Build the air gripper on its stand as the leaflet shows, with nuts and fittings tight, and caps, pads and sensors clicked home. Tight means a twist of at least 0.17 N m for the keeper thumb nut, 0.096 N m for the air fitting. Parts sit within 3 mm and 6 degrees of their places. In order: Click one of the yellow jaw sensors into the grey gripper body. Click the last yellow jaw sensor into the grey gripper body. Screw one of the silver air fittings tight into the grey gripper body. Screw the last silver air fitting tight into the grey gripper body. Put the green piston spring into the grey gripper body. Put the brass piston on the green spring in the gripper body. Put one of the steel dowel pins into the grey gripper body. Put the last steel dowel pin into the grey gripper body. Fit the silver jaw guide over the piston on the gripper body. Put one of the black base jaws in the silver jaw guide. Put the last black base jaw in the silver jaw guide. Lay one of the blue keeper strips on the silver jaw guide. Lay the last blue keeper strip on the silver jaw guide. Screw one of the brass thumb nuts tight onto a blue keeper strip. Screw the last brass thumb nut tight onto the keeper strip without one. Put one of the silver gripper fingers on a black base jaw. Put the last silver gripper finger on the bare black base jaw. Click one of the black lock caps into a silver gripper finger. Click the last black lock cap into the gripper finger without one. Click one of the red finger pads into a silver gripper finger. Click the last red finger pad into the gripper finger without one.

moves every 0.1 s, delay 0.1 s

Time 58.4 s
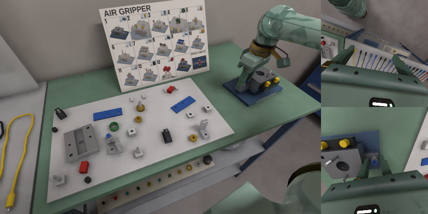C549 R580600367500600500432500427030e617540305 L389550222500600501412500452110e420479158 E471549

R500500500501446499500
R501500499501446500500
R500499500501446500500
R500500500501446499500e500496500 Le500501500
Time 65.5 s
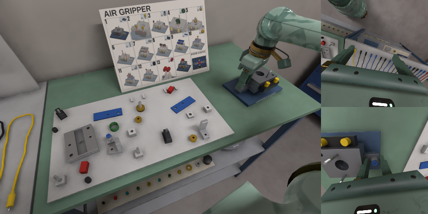C549 R580601367500600500437500422030e617540305 L389551222500600501412500452110e419479158 E471549

R500500499501446499500
R500500500501446500500
R501499500501446500500
R500499500501445499500
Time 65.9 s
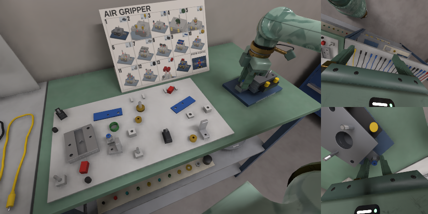C549 R580601367500600500512500401030e617540305 L389551222500600501412500452110e419479158 E471549

R500500500501446499500
R500500500501446499500
R500500499501446500500
R500500499501446500500
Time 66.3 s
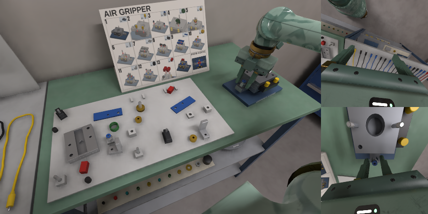C549 R580601367500600500586500449030e617541305 L389551222500600501412500452110e419479158 E471549

R500499500501446499500
R500499500501445499500
R500500500501446500500
R500500500501446500500e501499500
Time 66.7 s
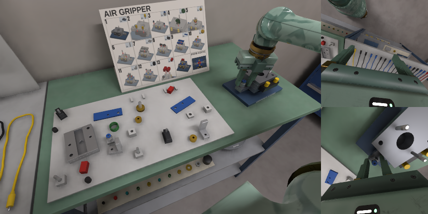C549 R580601367500600500599500517030e617541305 L389551222500600501412500452110e419479158 E471549

R501499499501450499500
R500499499500468499500
hold
R500500500
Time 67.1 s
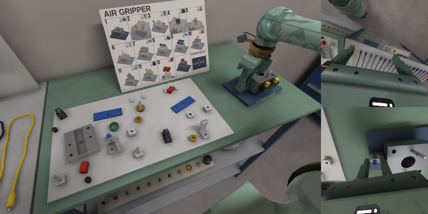C549 R580601367501600500579500561030e617541305 L389551222500600501412500452110e419479158 E471549

hold
hold
R500499500500500501500
R500499501500500501470
hold
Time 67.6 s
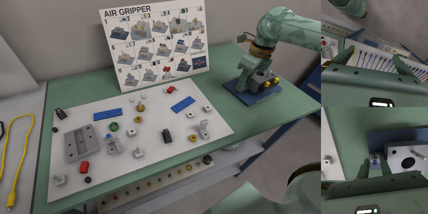C549 R580601367500600500579500561019e617541305 L389551222500600501412500452110e419479158 E471549

R501500500
hold
R501500500500503500500
R501500500500522500500
R501500500500543500500
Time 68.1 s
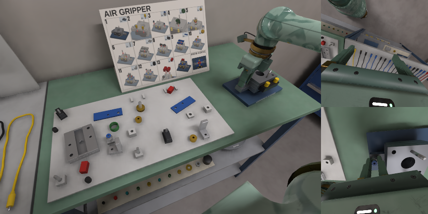C549 R580601367500600500583500556018e617541305 L389551222500600501412500452110e419479158 E471549

R500500500499552500500
R500500500499553500500
R500500500499554501500
R500500500499554501500
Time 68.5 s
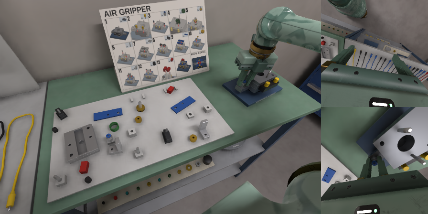C549 R580601367500600500597500474018e617541305 L389551222500600501412500452110e419479158 E471549

R500500500499555501500
R500500500499555501500
R500500500499554501500
R500500500499554500500
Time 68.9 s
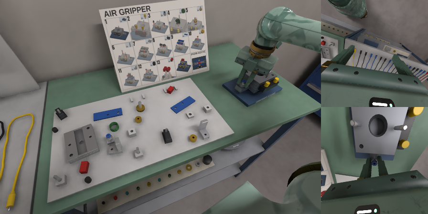C549 R580601367500600500556500417018e617541305 L389551222500600501412500452110e419479158 E471549

R500500500499554500500
R500500500499554501500
R500500500499554501500
R500500500499554500500
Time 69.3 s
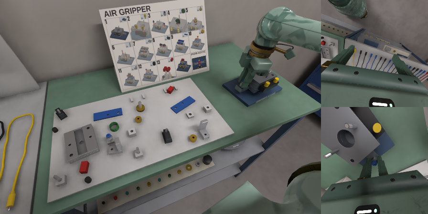C549 R580601367500600500479500402018e617541305 L389551222500600501412500452110e419479158 E471549

R500500501499554500500
R500500501499554501500
R500500501500554501500
R500500501500554501500
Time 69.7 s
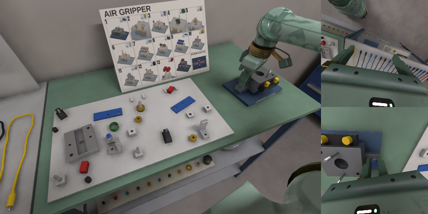C549 R580601367500600500415500447018e617541305 L389551222500600501412500452110e419479158 E471549

R500500501499554501500
R500500501499555501500
R500500501500554501500
R500500501500554501500
